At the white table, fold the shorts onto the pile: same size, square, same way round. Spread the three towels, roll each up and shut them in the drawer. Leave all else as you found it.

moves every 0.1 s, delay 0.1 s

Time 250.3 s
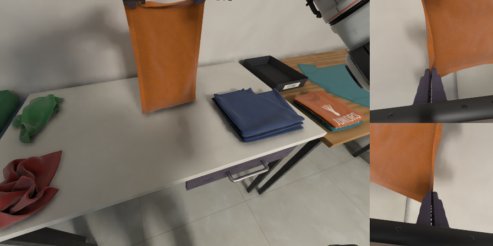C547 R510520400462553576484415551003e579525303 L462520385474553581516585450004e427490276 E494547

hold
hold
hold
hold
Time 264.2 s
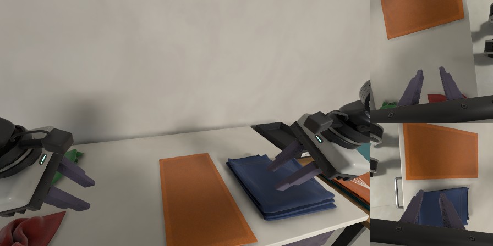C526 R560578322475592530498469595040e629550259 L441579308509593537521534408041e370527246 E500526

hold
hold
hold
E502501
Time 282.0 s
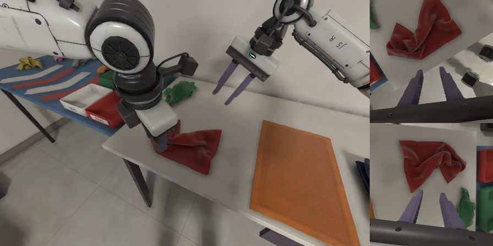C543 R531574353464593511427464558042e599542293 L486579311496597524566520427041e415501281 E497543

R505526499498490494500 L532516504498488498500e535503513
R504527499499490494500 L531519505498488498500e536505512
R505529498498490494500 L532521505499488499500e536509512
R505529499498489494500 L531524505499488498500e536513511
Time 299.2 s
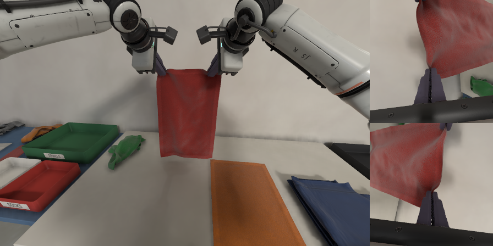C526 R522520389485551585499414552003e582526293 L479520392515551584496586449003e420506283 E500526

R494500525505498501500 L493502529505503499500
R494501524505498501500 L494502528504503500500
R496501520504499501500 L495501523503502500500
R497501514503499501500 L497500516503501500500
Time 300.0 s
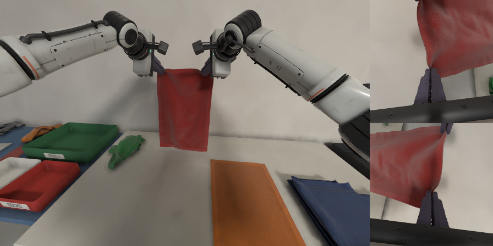C526 R519521404481543588499410544003e574529295 L475521409520544588494590456003e425514288 E500526

hold
hold
hold
hold
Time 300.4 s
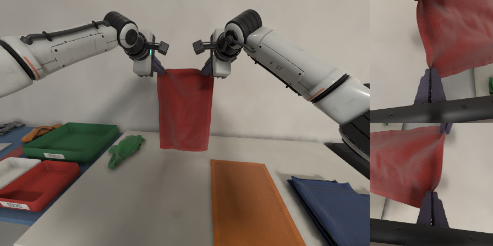C526 R519521404481543588499410544003e575529295 L476521409519544588494590456003e426514289 E500526

hold
hold
R498505494500500500500 L499505494
R497511488499500500500 L498511488499500500500
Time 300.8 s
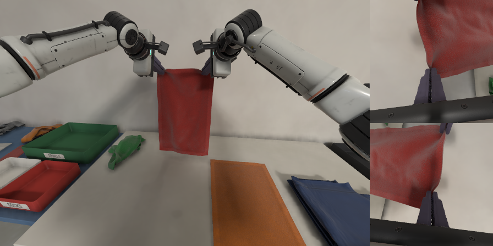C526 R519521404481543588499410544003e575529295 L476521409519544588494590456003e425514289 E500526

R497517482498500500500 L497517482498500500500e478497493
R497520479497500500500 L496520478497500500500e476496491
R497521476497500500500 L497520476497500500500
R496520475496500500500 L497519475496500500500
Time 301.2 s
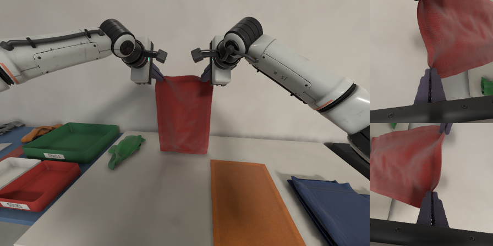C526 R518527397481545587499411546003e580533295 L474528402519546587495589454003e416514285 E500526

R496519475496500500500 L497519475496500501500
R496519475496500500500 L496519474496500501500
R497518475496500500500 L497519474496500500500
R497519475495500500500 L497519475495500500500
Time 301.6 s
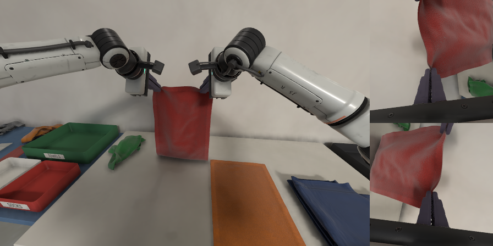C526 R516536386481550585499414550003e586537294 L473536391519550584494586450003e408514282 E500526

R497520475495500500500e509503497 L497519476495501501500e487499492
R497520476495500500500 L497520476496501501500e488499492
R497519476496500500500 L497520476496500501500
R496521476496500500500 L497521476495500501500
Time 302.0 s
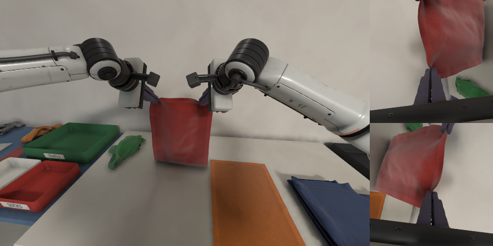C526 R515544375481555581499417556003e590539292 L472544380519555581494583445003e401514278 E500526

R497522477495500499500 L497521477495500501500
R497521477495500499500 L497522477495500500500
R497522477495500500500 L497522477496500500500
R497522477495500500500 L498522477496500501500
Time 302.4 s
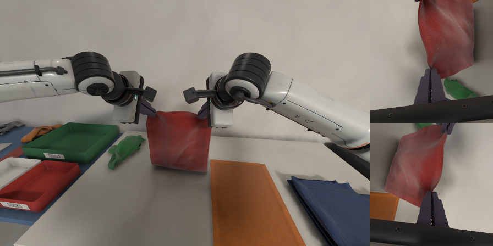C526 R514553365482560578499420560003e592543292 L471553370518560578493580440003e396516275 E500526

R498522478495500500500 L498522478495500501500
R498523478496500500500 L497523478495500501500e493502495
R497523478496500500500 L497524478495500501500e492501494
R497523479495500500500 L498522479496500500500
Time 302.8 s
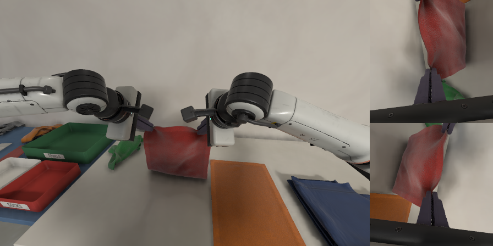C526 R512564353481565574499424565003e594548291 L469564359517565574493575435003e391518272 E500526

R497518483496500500500 L498518483496500500500
R498514488497500500500 L498514488
R499507494 L499508494
hold
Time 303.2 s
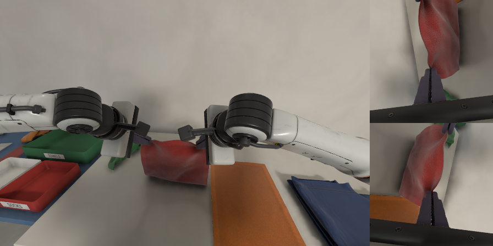C526 R512571347481568571499427569003e594550291 L469571352517568571493573432003e390520271 E500526

L500500500499500500500
hold
hold
R500500500
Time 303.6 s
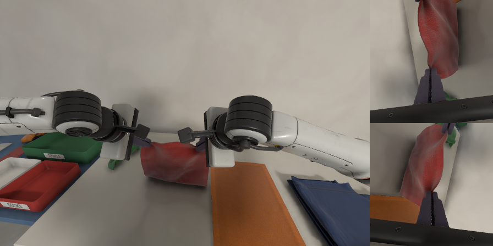C526 R511572347481568571499428569003e594550291 L469572352517569570493572431003e389520271 E500526

hold
hold
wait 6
R499505494498500500500e500498500 L499505494498500501500
R498512487497500500500e502499499 L498511488497500501500
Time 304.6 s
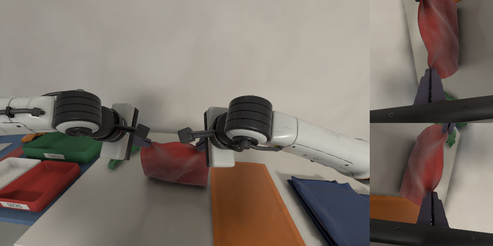C526 R511572347481568571499428569003e595550291 L469572352517569570492572431003e389520271 E500526

R498517482496500500500e502506499 L497517483497500501500
R498520479495499500500e500509499 L497521480496500500500
R497523477495500499500e500509500 L497523478495500501500
R497522477495500499500 L496521478494500501500
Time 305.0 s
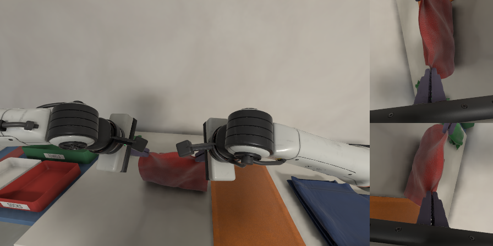C526 R511578340481572567499432573003e595552290 L468578345517572567492569428003e388521270 E500526

R496522477495500500500e497514500 L496522478494501501500
R496522477494500500500e493524500 L496523478495501501500
R496522477494500500500e491530499 L497522478495500501500
R497523477495500500500e490533496 L497522478495500501500
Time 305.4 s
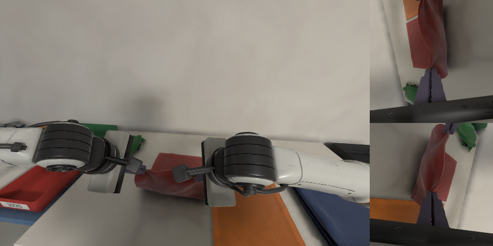C526 R509589328481577561498438578003e592562290 L466589334516577561490563423003e385525269 E500526

R497523477496500500500e490534494 L496523478495500501500
R496522477495500499500e490530495 L496523478495500501500
R496522478495500499500e489528494 L496523477494500501500
R496522478495500500500e490529491 L496522477494500501500
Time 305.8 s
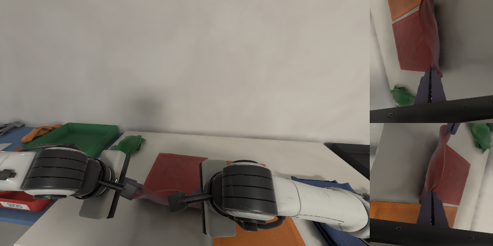C526 R508598320481581556498442582003e589573288 L465598326515581556490558419003e383527268 E500526

R497523477494500500500e491529489 L496522478494500500500
R497523477494500500500e491527488 L496523478494500500500
R497523478495500499500e492525488 L497523478495500501500
R497523479495500499500e493523487 L497523478495500501500
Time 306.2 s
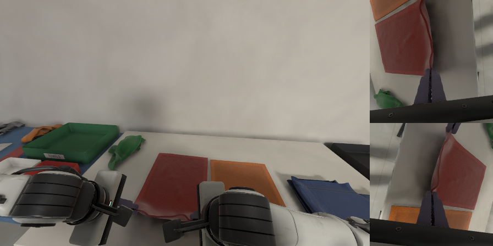C526 R507608310481585550498449586003e585585283 L463608316515586549489551415003e382531268 E500526

R497524480494500500500e496521486 L497524479494500501500
R497525481494500500500e498519486 L497524481494500501500
R498521484496500500500e499515488 L498521485496500501500
R498514489497500500500e500510492 L499515489497500500500
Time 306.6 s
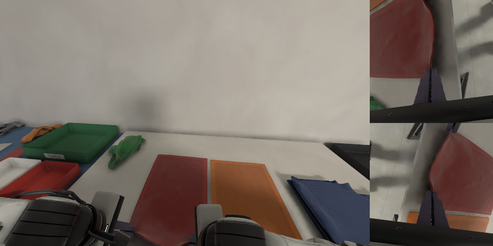C526 R505618301482588543498456590003e583595277 L462618307513589543489544411003e382535268 E500526

R499507495 L500508494
R500503499
L500500500
hold
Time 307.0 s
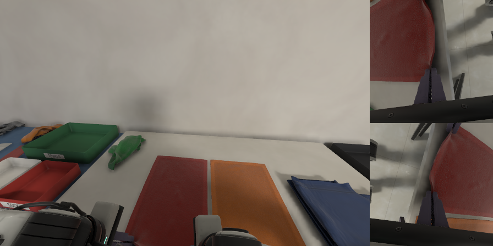C526 R505622298482589541498458591003e583597275 L461622304514590540489542410003e382537269 E500526

hold
R500500500500500500531 L500500500500500500531
hold
hold
hold
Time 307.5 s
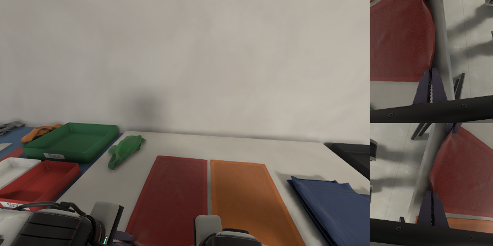C526 R505622298482589541498458591003e583597275 L461622304514590541489542410026e381537269 E500526

hold
hold
hold
hold
R501489498497497501500 L499489498498500500500
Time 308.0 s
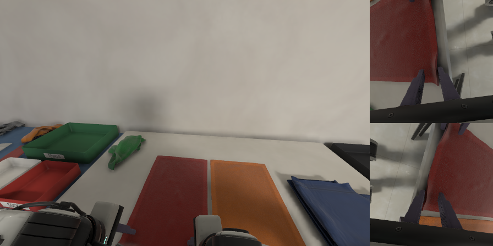C526 R505622298482589541498458591034e583597275 L461622304514590540489542410034e381537269 E500526

R502478497495493502500 L499479497495500500500
R505471498494492502500 L498471497494500499500
R509468499494492502503e510480513 L497468499494500499503
R516468503496494502500e522469513 L495469503496499499500
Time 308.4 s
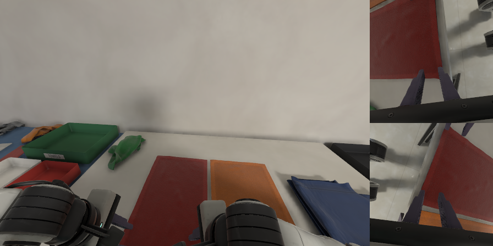C526 R506613297476592532490465593034e584594277 L461612303514593534489536407034e380532266 E500526

R523471507498496501504e533462509 L494471508498499499504
R529474510498497501500e541460501 L493474512498499499500
R533475512498497501500e543463493 L491475515
R535476514498497501500e538472487 L490476516499498499500
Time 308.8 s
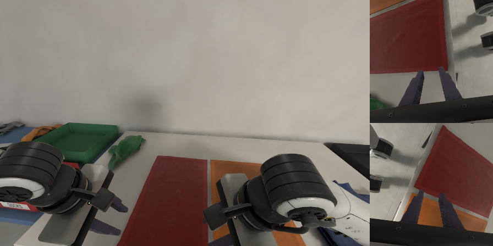C526 R519599301472592527484468593038e602575280 L457599308515594531491532406038e377527260 E500526

R536477515499497501500e536475482 L490477516499498499500
R534479516499498501500e533474481 L491478516499498499500
R533479516499498500500 L491479515
R532480516 L491480515500499499500
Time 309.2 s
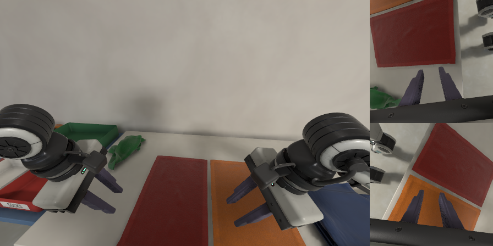C526 R532590307470592524482469593038e614567274 L454590314516594530494531405038e377525258 E500526

R532481517500499500500 L491481516500499499500
R532482518500499500500 L491482516500499499500
R531484519500499500500 L492483516500499499500
R525487516501499500500 L492487513500499499500e501495499
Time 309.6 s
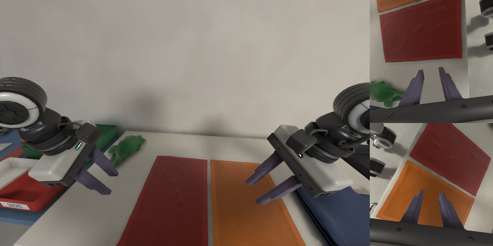C526 R546582315469592523480470593038e620562268 L450582321518594530496531405038e376524257 E500526

R518491512501499499500 L495491510
R510496506 L497495505
L499499502
hold
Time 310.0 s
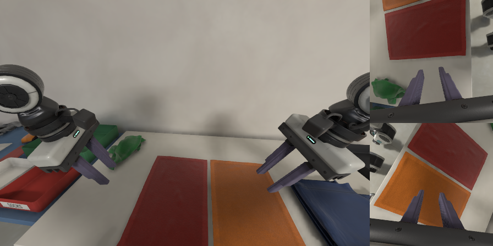C526 R553579319470592524478469593038e622560266 L448578324518594530496531405038e377523257 E500526

hold
E501502
E506517
E515541
E522559
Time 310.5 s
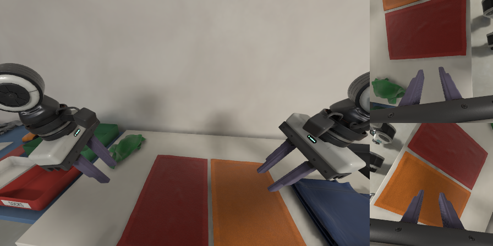C527 R553578319470592524479469593038e623559266 L448578325518594530496531405038e377522258 E500527

E522559
hold
hold
hold
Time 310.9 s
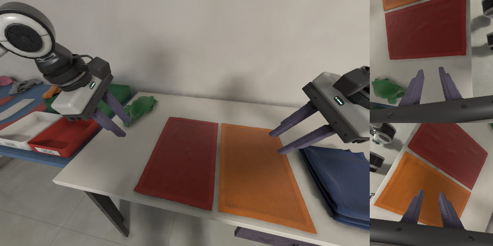C540 R561573315472592527487469594038e626554256 L457572330521594528488531406038e381517270 E505540

hold
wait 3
B500500501
B500500505
B501500511
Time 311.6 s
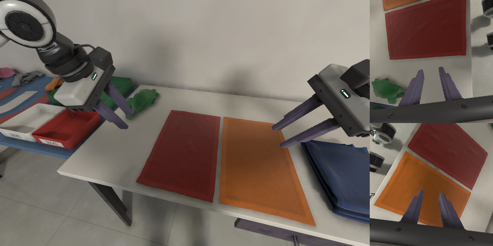C541 R562572315472592527488469594038e626553255 L458572331521594528487531406038e381516271 E506541

B502500519
B502500526
L499500500 B503500533
R499499500 L499500499 B503500539
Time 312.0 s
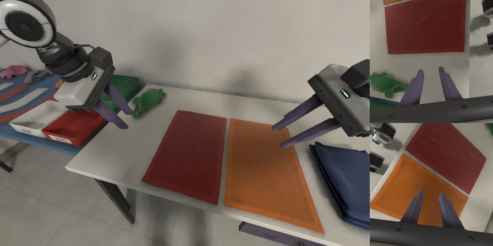C541 R562572315472592527488469594038e625553257 L458572331521594528487531406038e380516270 E506541

B504500545
B505500551
B505501557
B505501563
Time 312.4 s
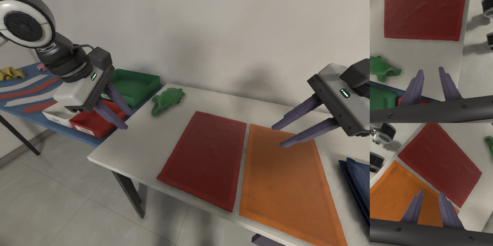C541 R562572315472592527488469594038e625553259 L458572330521594528487531406038e379516269 E506541

R499500500 B505500567
L499500500500499500500 B506500571
B507500574
B507501578
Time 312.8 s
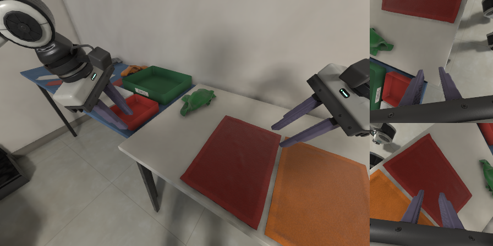C541 R562572315472592527488469594038e626553256 L458572330521594528487531406038e381517271 E506541

B507501580
B507501582
B507500583
B507500584
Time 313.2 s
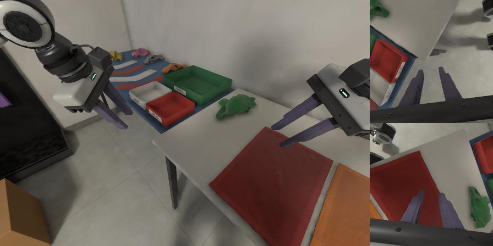C541 R562572315472592527488469594038e626553255 L458572330521594528488531406038e381517271 E506541

B507500584
R499500500 B507501583
B507501582
B507501580
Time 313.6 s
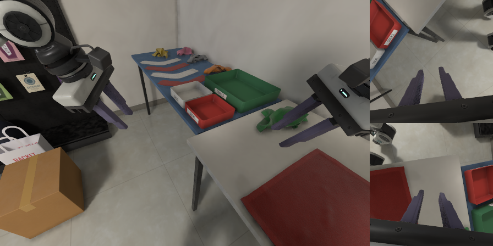C541 R562572315472592526488469594038e626553256 L458572330521594528488531406038e381517271 E506541

B506500578
B506500574
B506500571
B506501567
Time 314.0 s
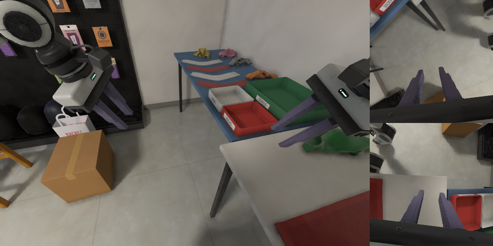C541 R562572315472592527488469594038e624553259 L458572330521594528488531406038e379517268 E506541

B505501562
B505500557
R501500500 B504500551
R502500500 L501500500 B504500545
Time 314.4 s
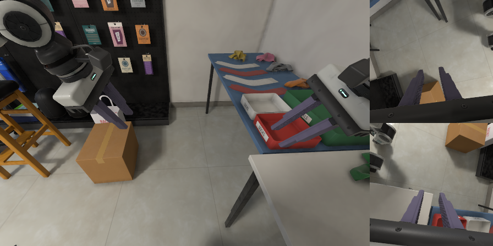C541 R562572315473592527488469594038e625553258 L458572330521594528488531406038e380517269 E506541

B503500539
B503500533
B502500526
L501500500 B502500519
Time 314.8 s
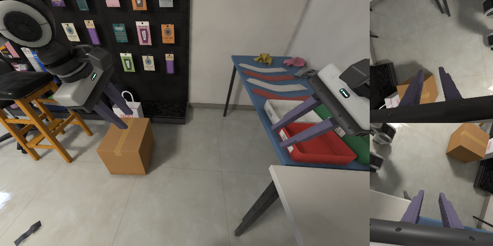C541 R562572315472592527488469594038e625553257 L458572330521594528488531406038e380516270 E506541

L501500500500501500500 B501500512
R501500499 B501500505
B506500500
B517500499
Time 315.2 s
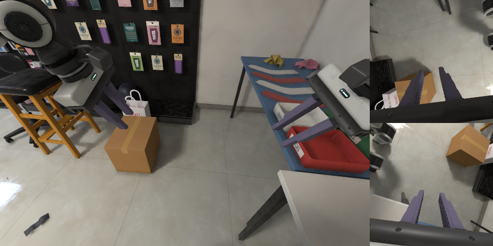C541 R562572315473592527488469594038e626553255 L458572330521594528487531406038e381517271 E506541

B529500500
B540500500
B550500500
B557500500
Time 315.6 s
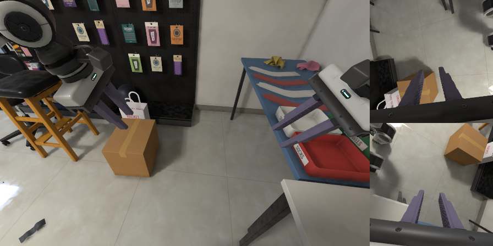C541 R562572315472592527488469594038e626553255 L458572331521594528487531406038e381517271 E506541

B562500500
B564500499
B565500499
L501500500 B563500500
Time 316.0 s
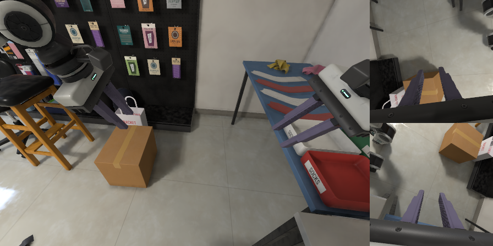C541 R562572315472592527488469594038e626553255 L458572330521594528487531406038e381517271 E506541

B558500500
B551500500
B543500500
B533500500
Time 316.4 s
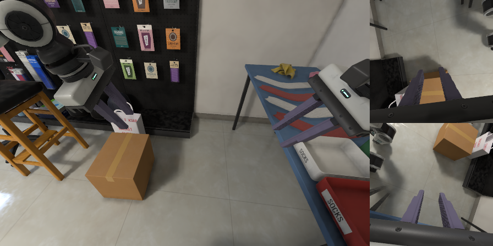C541 R562572315472592527488469594038e626553255 L458572330521594528487531406038e381516271 E506541

B522500500
B510500500
B502500497
B499500492
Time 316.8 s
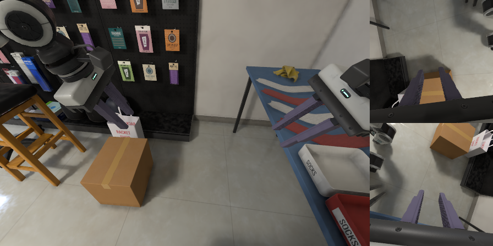C541 R562572315472592526488469594038e626553254 L458572330521594528487531406038e381516271 E506541

B500500485
B502500478
R501500500 B504500471
B504500465
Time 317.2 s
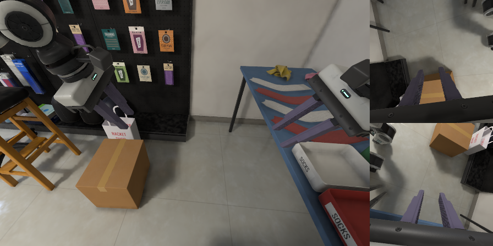C541 R562572315472592527488469594038e626553255 L458572331521594528487531406038e381516271 E506541

B504500459
L501500500 B505500453
B506500447
B506500442
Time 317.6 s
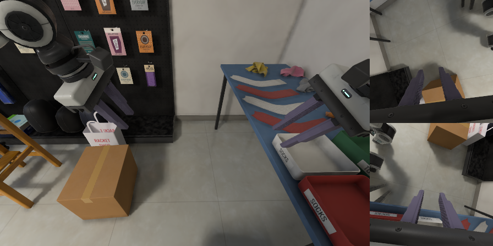C541 R562572315472592527488469594038e626553255 L458572331521594528487531406038e381516272 E506541

B506499438
R501500499 B506499433
B506500429
B507500425
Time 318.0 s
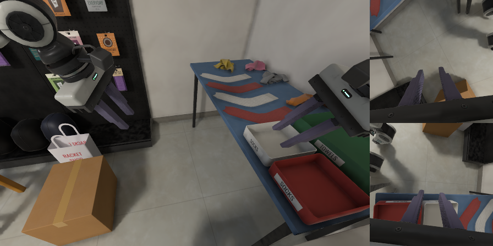C541 R562572314472592527488469594038e626553255 L458572331521594528487531406038e381516272 E506541

L500500500 B508499423
B508499420
B507499418
L500499500 B507500417
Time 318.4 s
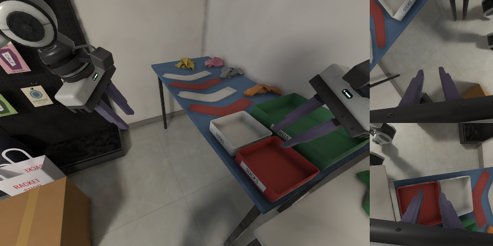C541 R563572314472592527488469594038e626553254 L458572331521594528487531406038e381516272 E506541

B508500416
B509500416
B508499416
B508499417
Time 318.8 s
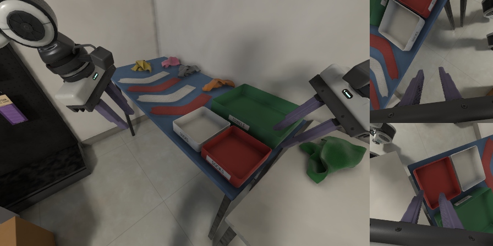C541 R563572314472592527488469594038e628553251 L459572331521594528487531406038e383516276 E506541

B508499418
B508499420
B507500423
B507500426
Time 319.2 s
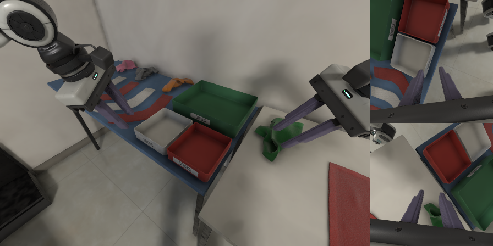C541 R563572314472592527488469594038e626553254 L459572331521594528487531406038e381516272 E506541

B506500429
B506499433
B506499438
B506500443
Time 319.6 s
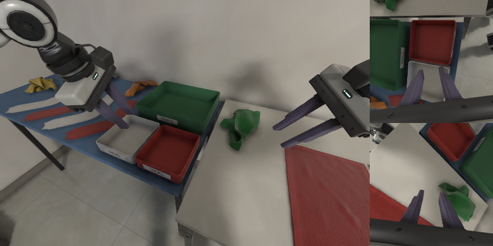C541 R563572314472592527488469594038e626553254 L458572331521594528487531406038e381516272 E506541

B505500448
R499500500 B504500454
L500500499 B504500460
B503500466
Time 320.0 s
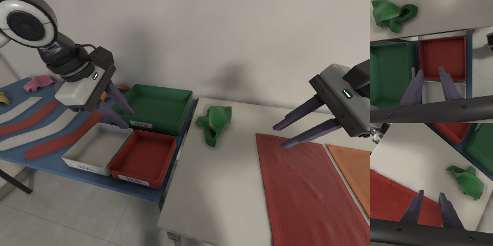C541 R562572314472592527488469594038e626553255 L458572331521594528487531406038e381516272 E506541

L499500500 B503500472
B502500479
R499500501 L499500500 B501500486
B501500492
